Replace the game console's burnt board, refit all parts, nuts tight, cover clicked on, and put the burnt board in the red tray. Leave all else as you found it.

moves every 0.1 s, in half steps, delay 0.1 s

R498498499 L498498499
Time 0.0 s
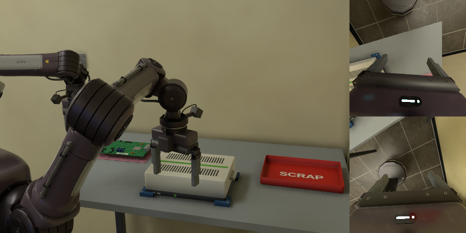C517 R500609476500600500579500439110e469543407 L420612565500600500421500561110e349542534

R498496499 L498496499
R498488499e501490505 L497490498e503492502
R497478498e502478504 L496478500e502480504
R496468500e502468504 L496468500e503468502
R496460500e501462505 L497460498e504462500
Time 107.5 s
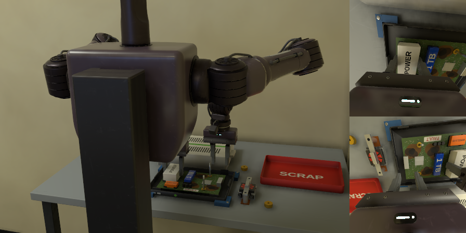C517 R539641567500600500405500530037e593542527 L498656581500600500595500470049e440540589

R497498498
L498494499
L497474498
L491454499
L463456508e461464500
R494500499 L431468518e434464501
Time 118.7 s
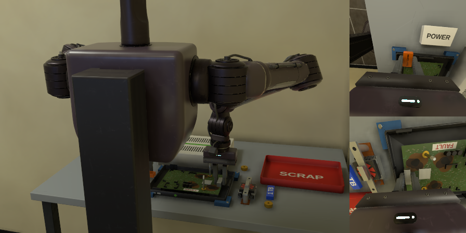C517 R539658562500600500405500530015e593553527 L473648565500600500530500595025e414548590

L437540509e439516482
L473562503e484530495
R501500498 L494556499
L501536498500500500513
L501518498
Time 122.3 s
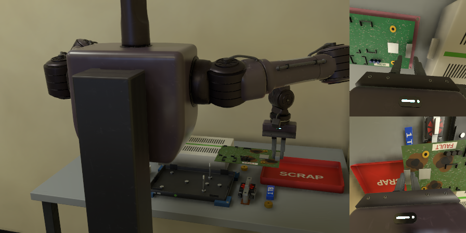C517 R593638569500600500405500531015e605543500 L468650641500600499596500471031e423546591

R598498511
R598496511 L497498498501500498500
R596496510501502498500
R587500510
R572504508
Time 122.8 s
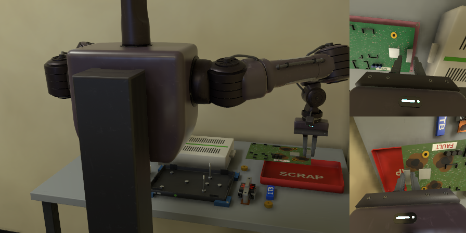C517 R618638572500600500405500531015e604543504 L468650643500600500595500470031e425547591

R545514506
R520522502
R508526498
R504524498
R504524498
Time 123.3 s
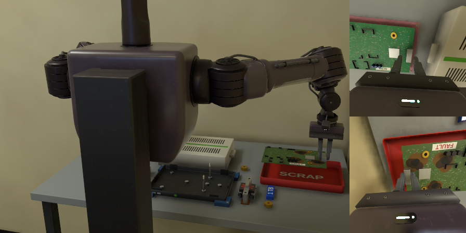C517 R633643574501600500405500532015e602547511 L468650643500600500595500470031e424547591

R504526498
R505524499
R503522499
R500510500
R498500496
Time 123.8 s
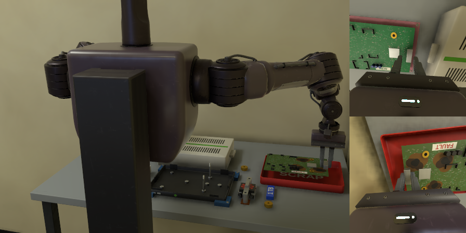C517 R635651574500600500405500532015e601551514 L468650643500600500595500470031e424547591

hold
hold
R496496500501500503500
hold
hold
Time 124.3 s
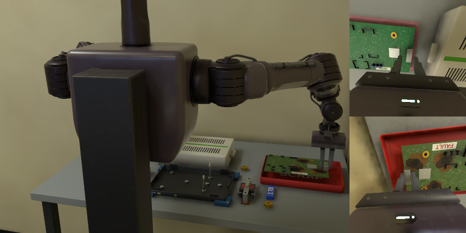C517 R636651574500600500405500532015e601551514 L468650643500600500595500470031e424547591

hold
hold
hold
R496494495
R494494494 L495500497
hold
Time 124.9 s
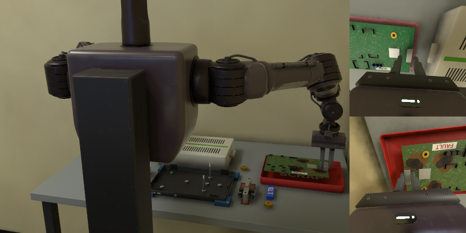C517 R636651574500600500405500532015e601551514 L468650643500600500595500470031e424547591

hold
hold
R499510497 L503510499
R501524498500500500500 L506522501
R503534499 L504526500
R504532498 L500524500500500500478
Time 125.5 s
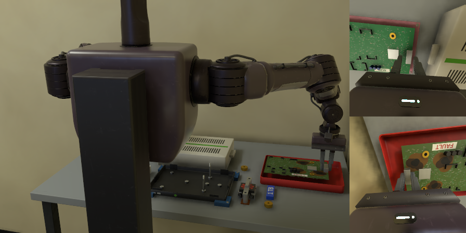C517 R636654574500600500405500532015e600553515 L469653644500600500595500470031e426549591

R501526498 L497516498
R498518496500500500517
hold
hold
R496498495500500500500
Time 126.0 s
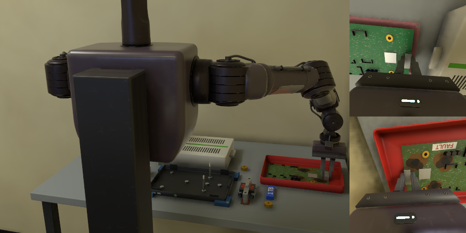C517 R637661574500600500405500532015e598557518 L469657644500600500595500470016e428552591

L499498497
R497498498
R497498498
hold
hold
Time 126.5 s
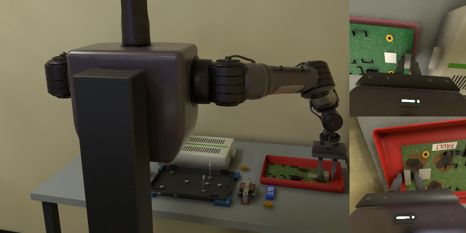C517 R637661574500600500405500532032e598557518 L470657644500600500595500470015e428552591

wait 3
R498474496 L498474496
R493452496 L501450491
R471446485 L511436474
R446454473e525464454 L523438453
R425472462500498500500e524472444 L540456433
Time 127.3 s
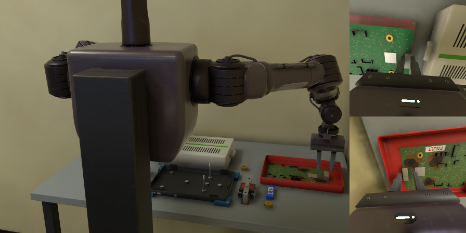C517 R633652573500600500405500532032e601552513 L472647641500600500595500470015e424546591

R411490459500498500503e518484446 L550480420
R406498458e515496451 L554494416
R405498460500498500500 L554496416
R404498457 L555498414
R404498457 L554496413
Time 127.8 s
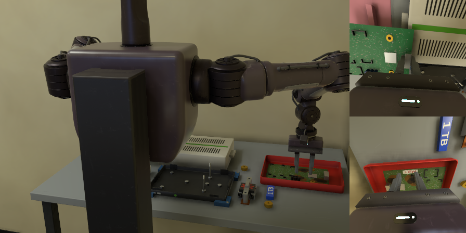C517 R609650562501600500405501531035e606548496 L486642619500600500595500470015e423542590

R404498457499498502500 L554496413
R408500459 L555496414
R419504464 L555496414
R434508470500498500500 L555496414
R456516481 L555498414
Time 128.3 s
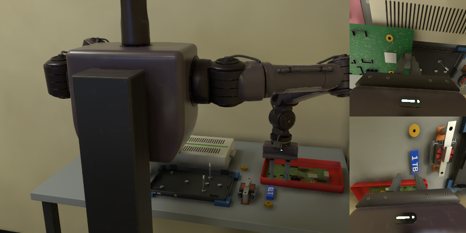C517 R586651552500600500404500530035e607549489 L502642595500600500595500470015e432544590

R475522487 L554496416e569490485
R482524492e498502515 L550496420e566480483
R485520494e498500515 L546496427e562490481
R490510497e501498510 L536496440
R495502497 L528498454
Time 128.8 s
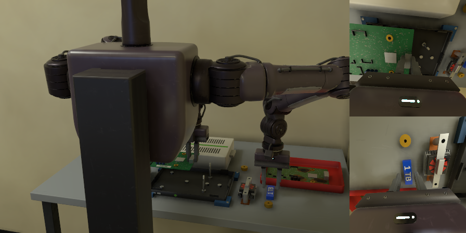C517 R580657549500600500404500529035e607550491 L517641574500600500595500470015e448542587

L519498467
L512498477
L506496485
L503498490
hold
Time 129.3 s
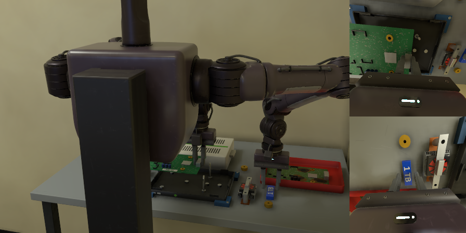C517 R580657549500600500404500529035e607550491 L521641567500600500595500470015e455543584

L497498498501500503500
hold
hold
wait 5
R500500500
hold
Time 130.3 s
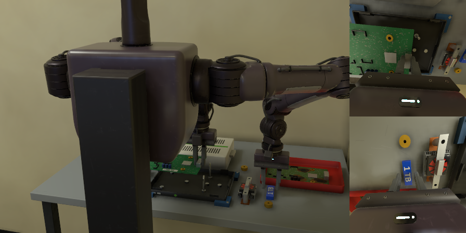C517 R580657549500600500404500529035e607550491 L521641567500600500595500470015e456544584

hold
hold
L515498495
L534498490
R498498499 L543498486
L545498487
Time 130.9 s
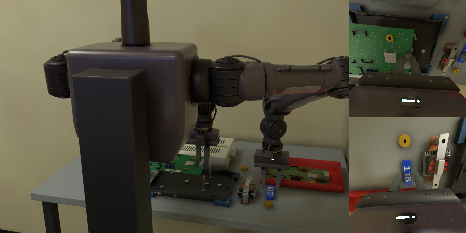C517 R580657549500600500404500529035e607550491 L525641566499600500595500470015e459544582

L539498488
L532498489
L524498491
L518500492
L513500494
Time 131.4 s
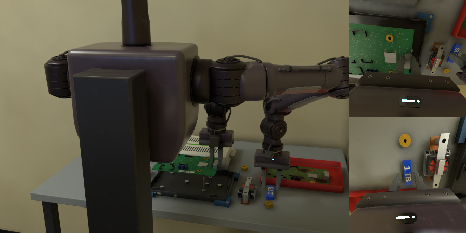C517 R580657549500600500404500529035e607550492 L536642563499600500595501470015e469545577

L508500495
L504498498
L501498498
L498502499
L497506498
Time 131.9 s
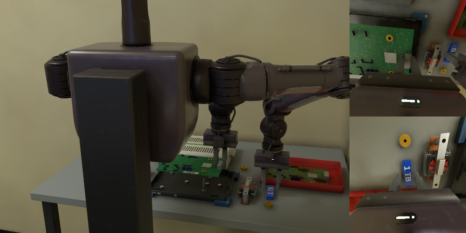C517 R580657549500600500404500529035e607550492 L539642562500600500595500470015e471546575

L497508498
L497508498
L497508498
L496506500
L496504500
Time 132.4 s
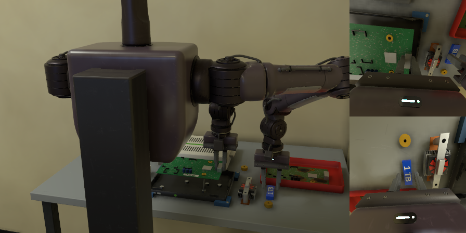C517 R580657549500600500404500529035e607550492 L539644562500600500595500470015e471548574

L497500498
hold
hold
L497516498
L497536498
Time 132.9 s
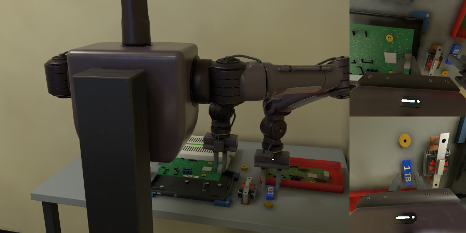C517 R580657549500600500404500529035e607550492 L539646562500600500595500470015e472548574

L498544499
L497542501
L496534500
L497526498501500498515
L497512498
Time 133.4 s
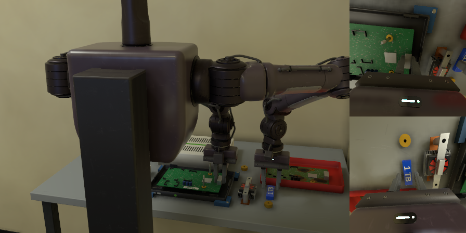C517 R580657549500600500404500529035e607550492 L539657562500600500595500470015e473555573

hold
hold
hold
hold
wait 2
R498510499 L498476499
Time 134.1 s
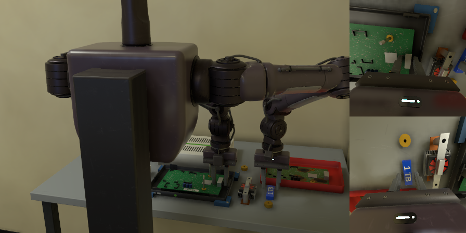C517 R580657549500600500404500529035e607550492 L539658562500600500595500470030e473556573

R498520499 L496452500500498500500
R498520499 L484434500500492500500
R498516499500500500479 L465428500500486500500
R498508499e499506506 L439444501500472500500e449466535
Re501502503 L415468503500458500503e435464538
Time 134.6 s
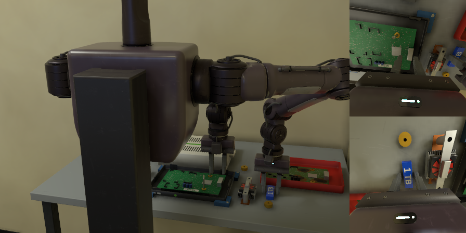C517 R580662549500600500404500529035e607552494 L536645562500600500597500476030e468549577

L400486504500452500500e427474536
R497498498 L396496503499450502500e422476533
L397498504499450502500e424482527
R498498499 L397500504500450500505e413496525
L397500502500448500500e409506520
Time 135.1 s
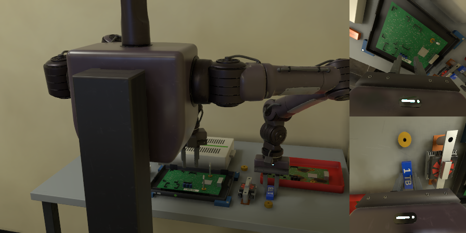C517 R580662549500600500404500529022e607552493 L510641564500600500598500519033e447541587

L396500503499448502500e405506516
L397498504499450502500e402502509
L397500504500450500500
L396500503500450500500
L398502503500450500503
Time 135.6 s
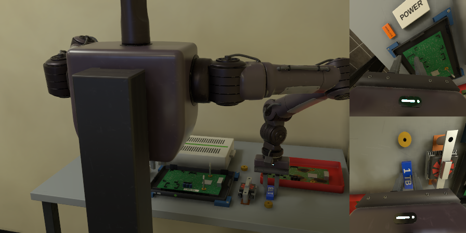C517 R580662549500600500404500529022e607551494 L482641566500600500577500563035e419542590

L412518504499446502500
L429538502499446502500
L458554501500454500500
L486562501502464501500e502534501
L498552499502480501500
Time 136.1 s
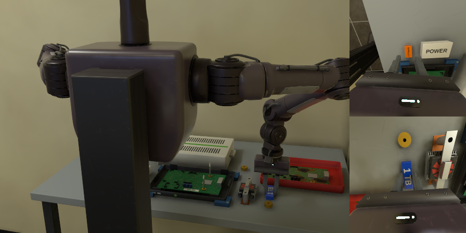C517 R580662549500600500404500529022e607552494 L461649567500600500539500592038e397548585

L501532498500492500500
L498514499
hold
hold
L498500499
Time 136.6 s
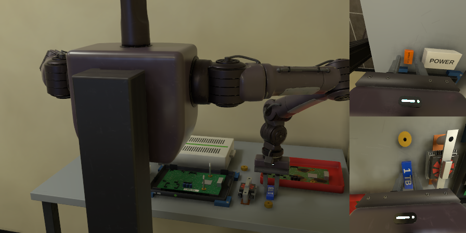C517 R580662549500600500404500529022e607552493 L461657567500600500529500596038e399553586

hold
hold
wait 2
R498474499 L500506500
R496446500 L502516501500502500500
R490424501 L502518501
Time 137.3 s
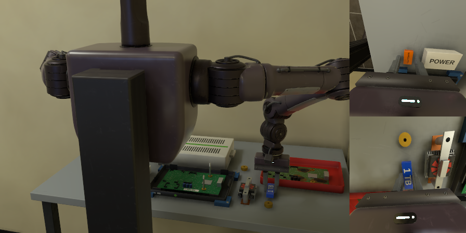C517 R580658550500600500404500529022e607552492 L462658567500600500530500595038e399553586

R481416505 L501514498500500500478
R454430515e496476526 L498508499
R426452526e492476560
R407474536500500500500e485482584
R398490539
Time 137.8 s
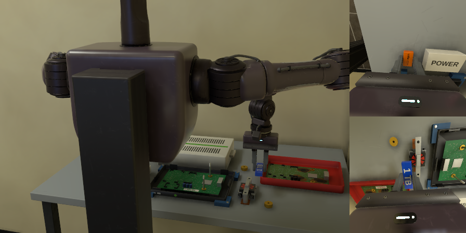C517 R568641554500600500404500529022e607546495 L462661567500600500530500595025e401555586

R396498538
R397500537
R397498537e450502596
R397498537e438498596
R399496538500502500500e429490593
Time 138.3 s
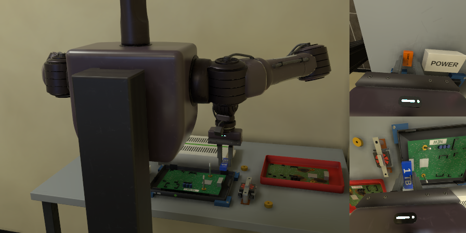C517 R540641565500600500404500529022e597545522 L462661567500600500530500595025e401555586

R402498535e425482583
R415500529
R433498523
R450502517
R465508512
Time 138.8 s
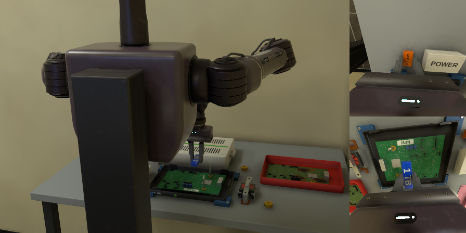C517 R517641574500600500405500530022e579544542 L462661567500600500530500595025e401555586

R477518507
R486524504
R496536500
R499544497
R499542497
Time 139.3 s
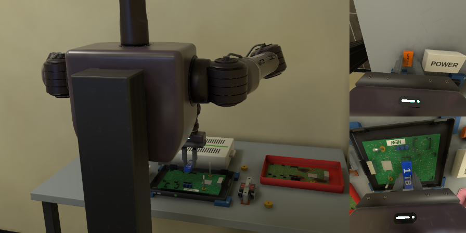C517 R513648576500600500405500530022e573548546 L462661567500600500530500595025e401555586

R501532498
R501518498
hold
hold
hold
hold
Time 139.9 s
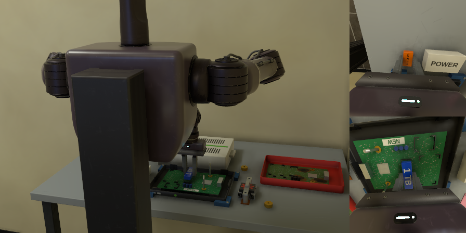C517 R513654576500600500405500530022e572552547 L462661567500600500530500595025e401555586

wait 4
R502498497
hold
hold
hold
R501504498
R502508497
R502510497
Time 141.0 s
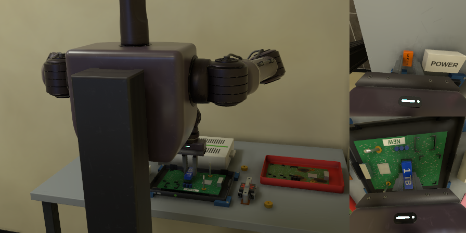C517 R513655576500600500405500530022e572552547 L462661567500600500530500595025e401555586

R501510498
R499510497
R499510497
R501506498
hold
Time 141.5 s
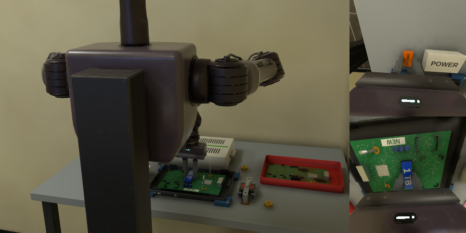C517 R513658575500600500405500530023e572554547 L462661567500600500530500595025e401555586

hold
R501502498500500500514 L501500498
hold
hold
hold
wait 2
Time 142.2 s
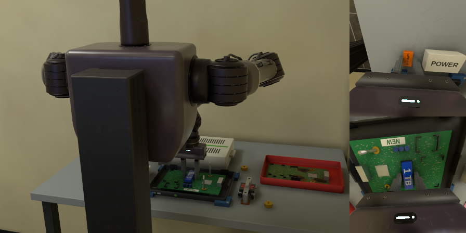C517 R513658576500600500405500530036e572554547 L462661567500600500530500595025e401555586

hold
hold
R501474498
R505454496500500500506e509470496 L501496498
R529450482e532464482 L502476497
R554458467500500500513e553468462 L509454496e498486499
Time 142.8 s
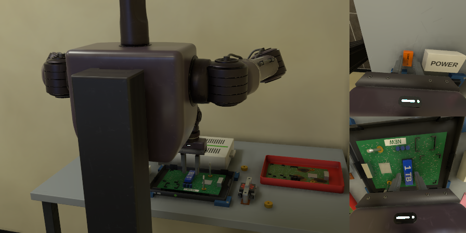C517 R514652575500600500404500530036e573551546 L462660567500600499530501595025e401555586

R576474454 L535442493e526472511
R587492447500500500509 L562446486e562472521
R592500447 L586466484e591486524
R592500447500500500508 L596488480e604502517
R587498447 L587498482
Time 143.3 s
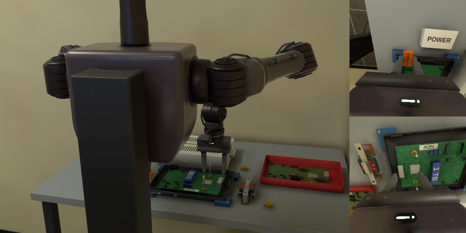C517 R536647563500600500405500530064e590545531 L477649564500600500530501595025e412549590

R584498448500500500505 L575500484
R577500453 L557500487
R564502459 L538500490501500498500
R546504469 L524504495
R530506481 L513512498
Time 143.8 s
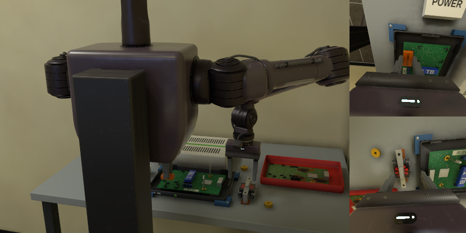C517 R557648550499600500405499530070e604545506 L494649561500600500530500595025e432552590

R514504492 L505520499
L501522498
L498514499
hold
hold
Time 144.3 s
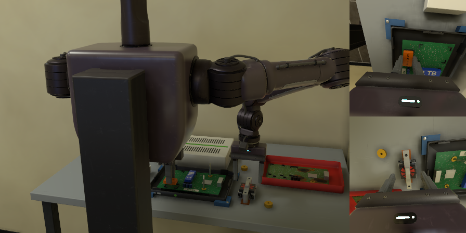C517 R560649549500600500405500530070e605546501 L495653561500600500530500595025e435555590

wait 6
R497498498
hold
R496498500
hold
hold
L501504498
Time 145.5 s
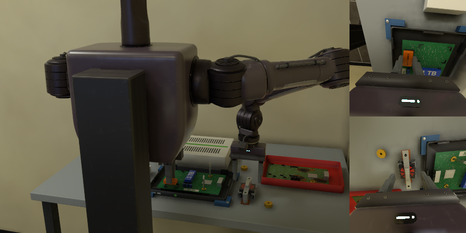C517 R560649549500600500405500530070e605546501 L495653561500600500530500595025e435555590

L504508500500498500500
L504510500
L501510498
L498510499
L496510500
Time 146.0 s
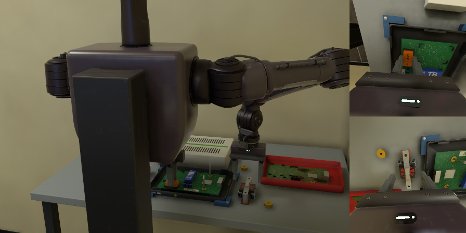C517 R560649549500600500405500530070e605546501 L497656561500600500529500596025e436556590

hold
L498502499
hold
hold
L498500499500500500513
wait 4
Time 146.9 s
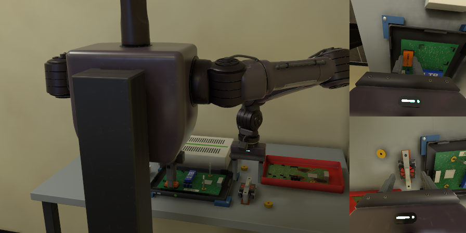C517 R560649549500600500405500530070e605546501 L496657561500600500529501596025e436557589

hold
hold
hold
R499520497 L498478499
R499542497 L494460503500508500506
R498546499 L474462520500538500500e474458505
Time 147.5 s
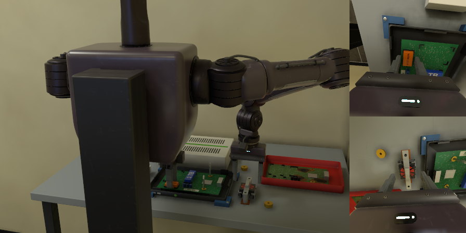C517 R560650549500600500405500530070e605547501 L496655561500600500529500596038e436556590

R497536501501500498477 L455474536500568500511e456454507
R497520498 L445488546500586500500e447460503
L441496549500592500506e439464501
R498498499 L441498549500596500500e441466498
L443498550500596500506e447466494
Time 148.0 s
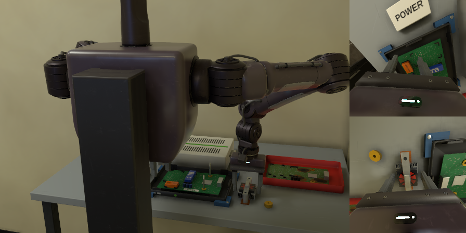C517 R560659549500600500405500530070e605550504 L485649571500600500580500561055e424545591

L443500550500596500500e451468492
L444500548500592500500
L452504539500572500500e454498491
L460508532500548500500e457514493
L470512524500526500500e473518495
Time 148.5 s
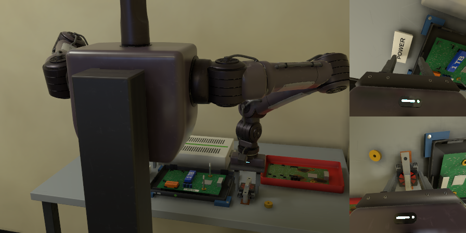C517 R560659549500600500405500530055e605550504 L471650584500600500598500482061e410539588

L479514516500508500503e480514498
R499498497 L490510506e491512499
L497502501
hold
hold
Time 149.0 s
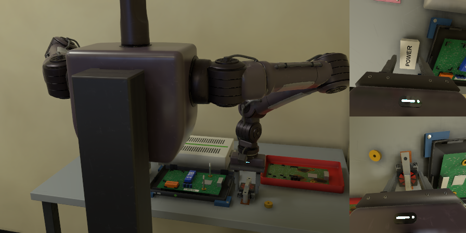C517 R560659549500600500405500530055e605550504 L466653588500600500596500471062e405542588

hold
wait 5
L501500498
hold
hold
hold
